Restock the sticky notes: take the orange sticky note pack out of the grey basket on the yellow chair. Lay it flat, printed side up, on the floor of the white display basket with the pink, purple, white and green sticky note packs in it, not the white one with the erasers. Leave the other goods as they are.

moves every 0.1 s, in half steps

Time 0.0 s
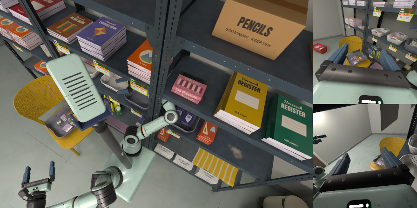C559 R446723416404514475476506597094e543735371 L370723288470512595595509529094e458703256

hold
R502500504
R508506518503506502500e494488490
R522514543508514502500e486470476
R541522570513524505500e475450460
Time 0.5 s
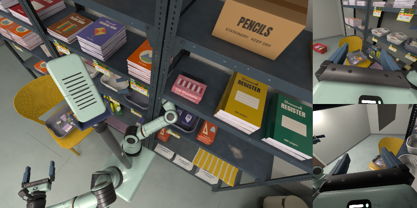C559 R447724419403513478479505598094e542733369 L370723288470512595595509529094e458703256

R561528591519532504500e464438454
R577532598523538504500e458436453
R582528589524538502500e460444458
R570520566521532500500e467458469
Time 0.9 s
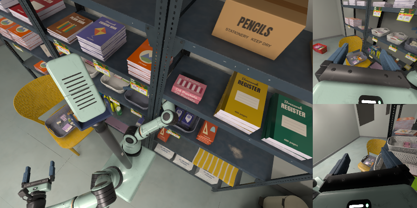C559 R458728433401512498497494600094e536724362 L370723288470512595595509529094e458703256

R544512539e479474481
R521506519
hold
hold
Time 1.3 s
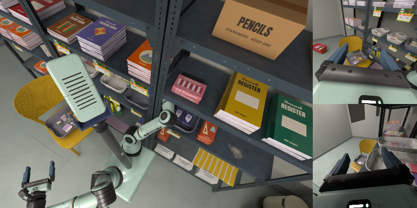C559 R464730438401512507505488599094e534721360 L370723288470511595595509529094e458703256

hold
hold
R527508518509512501500
R555514537517524503500
R582522550524534502500
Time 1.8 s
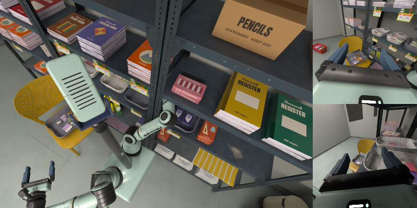C559 R465730440401512510508486599094e535721359 L370723288470512595595509529094e458702256

R594526552525538501500
R600528551526540499500
R605528547525540496500
R608526541525540493500
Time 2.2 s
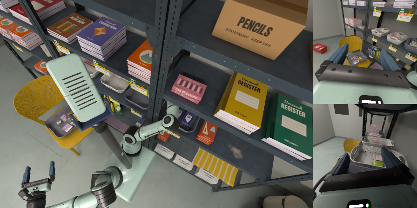C559 R482735449406508534530471591094e539726354 L370723288470511595595509529094e458702256

R608526537524540491500
R608522530525540489500
R608518525523540488500
R607512518522540485500
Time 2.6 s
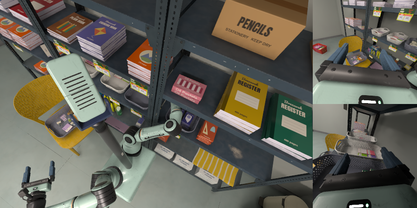C559 R500739454417507555547457577094e542730347 L370723288470511595595509529094e458702256

R607508511522538482500
R605502506521538480500
R604496500520538477500
R604490496521536475500
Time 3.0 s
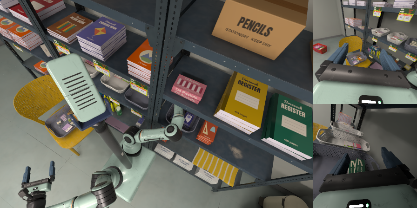C559 R517739456431507572557444560094e543732340 L370723288470511595595509529094e458703256

R603484490519536474500
R600480486519536474500
R598478483518536473500
R598476478516536472500
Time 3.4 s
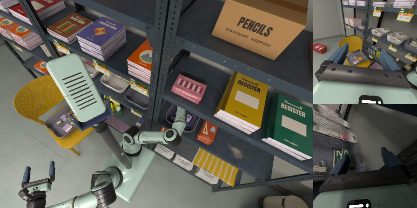C559 R533737454448507585558430542094e541733332 L370723288470511595595509529094e458703256

R599474476514536471500
R599472472513536473500
R599470469512536472500
R599470465512536472500
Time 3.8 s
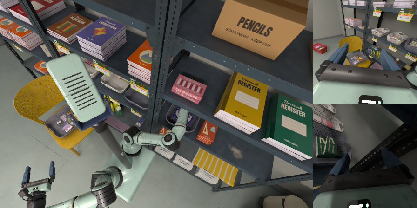C559 R549732450467507594552418525094e539732326 L370723288470511595595509529094e458703256

R599470465510536471500
R603472462510538471500
R604476461507538472500
R605478459504538472500
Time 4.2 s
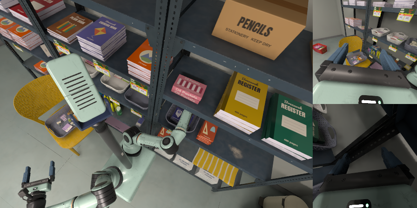C559 R565728444487505599542410510094e536732320 L370723288470511595595509529094e458703256

R607480455503538471500
R608484454502540473500
R607486451500540472500
R608490449499540474500
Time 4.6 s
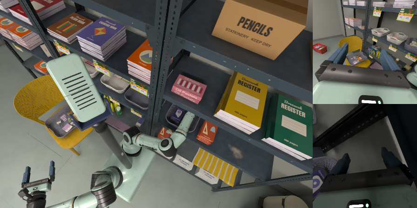C559 R582725437510504599529404502094e533731317 L370723288470511595595509529094e458703256

R609492447496540475500
R608494445496540475500
R607496442493540475500
R600498442492538477500
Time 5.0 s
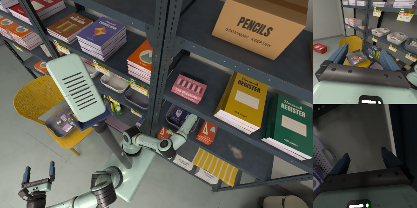C559 R599724428532503595515401499094e532730316 L370723288470511595595509529094e458703256

R593498443491536479500
R579498451492532482500
R567498456494528483500
R544498472
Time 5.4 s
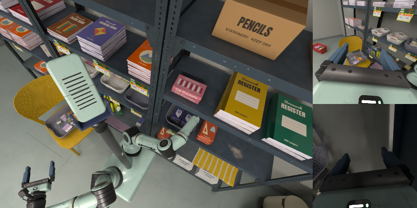C559 R612724420547503588505400501094e532730316 L370723288470511595595509529094e458702256

R523500483
R508500493498504499500
hold
hold
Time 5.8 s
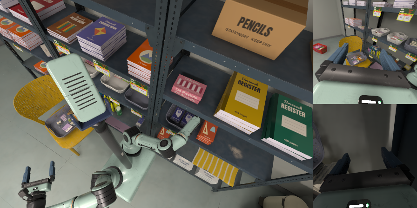C559 R616723418552503585501400502094e531729316 L370723288470511595595509529094e458703256

hold
R520500489499508495500
R543500474496516491500
R565498455492524486500
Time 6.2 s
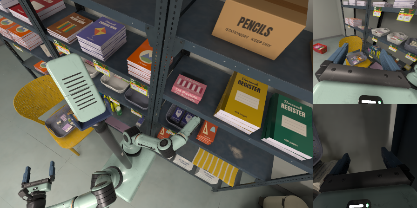C559 R619723416555502583499400503094e532729316 L370723288470511595595509529094e458703256

R578498441488530484500
R591496423488536481500
R596494410487540479500
R598492395485544478500
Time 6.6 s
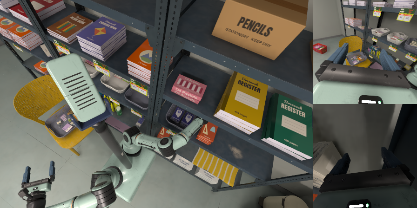C559 R632723405570501572491401510094e532729318 L370723288470511595595509529094e458702256

R596490382483544477500
R587488373484544479500
R579490363485542482500
R570494358486540485500
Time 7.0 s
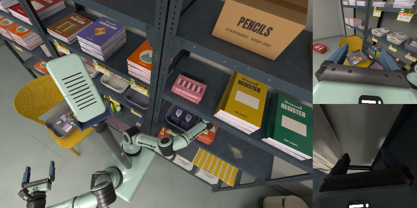C559 R647721386585497553483404522094e532729318 L370723288470511595595509529094e458702256

R562498353486538488500
R552502350487538490500
R544504348491536492500
R536508345491534492500
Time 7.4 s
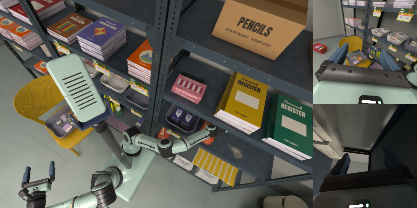C559 R655721365593495537482407532094e531730315 L370723288470511595595509529094e458703256

R530510344491532495500
R524512343493530496500
R516512345492530498500
R509512344492530498500
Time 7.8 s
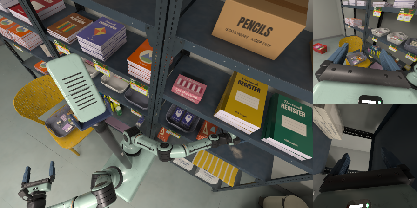C559 R660723337598493519486409539094e530732310 L370723288470511595595509529094e458703256

R504512345492528498500
R498510344492528498500
R493506344490528497500
R487498342487530495500
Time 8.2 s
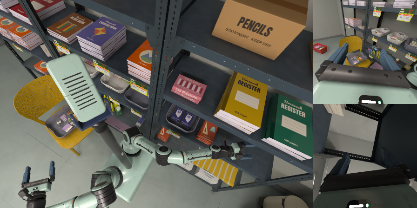C559 R660724312600493504492411545094e527734305 L370723288470511595595509529094e458703256

R481484348484532491500
R474458360481532485500
R471428382475530479500
R468394412475528472500
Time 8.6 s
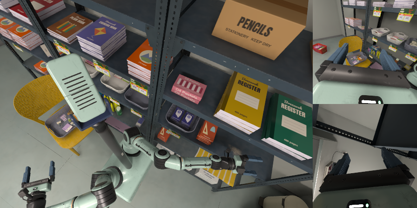C559 R657719289598485488494417555094e525736301 L370723288470511595595509529094e458703256

R463372440475526467500e496494502
R457356463481522461500e498488508
R450352475486520460500e498486508
R440352477493518457500e497490505
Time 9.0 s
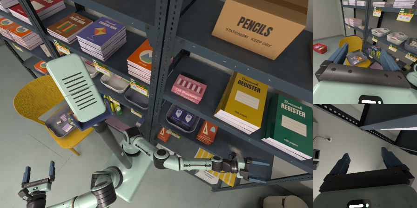C559 R651698281591464478487426566094e525735302 L370723288470511595595509529094e458703256

R432356474498516455500
R422362471504514454500
R418368471509510452500
R411374474514506452500
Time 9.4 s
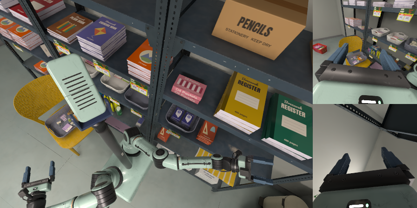C559 R641678278579446472476430567094e524734302 L370723288470511595595509529094e458703256

R410382480516502452500
R410394487519500451500
R415404495519496451500
R419416504521492452500
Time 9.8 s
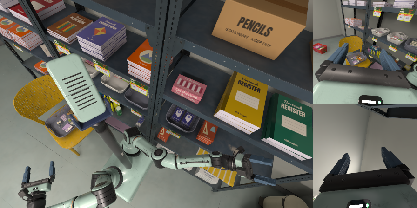C559 R625657274560429464456433560094e523732303 L370723288470511595595509529094e458703256

R422424511520488454500
R424430519522486455500
R427434522522484455500
R427438527523482456500
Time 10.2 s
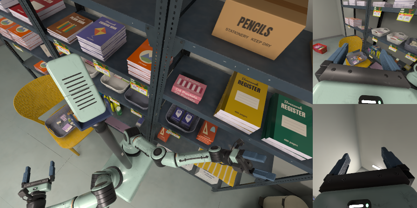C559 R614647276546421459439439550094e523731304 L370723288470511595595509529094e458703256

R427442527523482456500
R424446528522482457500
R421446528524480458500
R418446529524480458500e491474520
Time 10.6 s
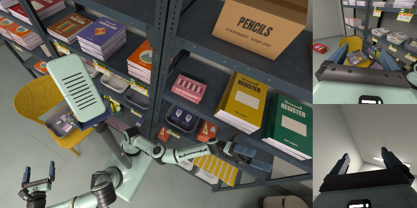C559 R602637280530417453421450536094e522728306 L370723288470511595595509529094e458703256

R417446528526480459500
R415450527527480460500
R413452526529478461500
R413456523530476464500
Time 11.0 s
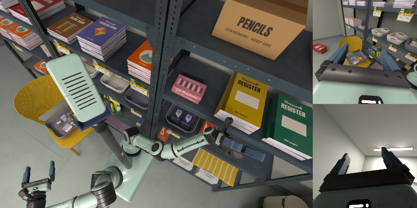C559 R587628285517420442407468518094e521724310 L370723288470512595595509529094e458702256

R414458522530476464500
R415464520531474467500
R417466519531474470500
R421472517530472471500
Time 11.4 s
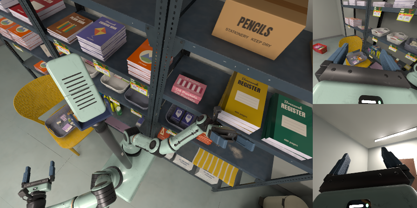C559 R573622289512428431401484499094e518719313 L370723288470512595595509529094e458702256

R424472516531470474500
R428476516531468474500
R432478521530464476500
R437480526528462479500
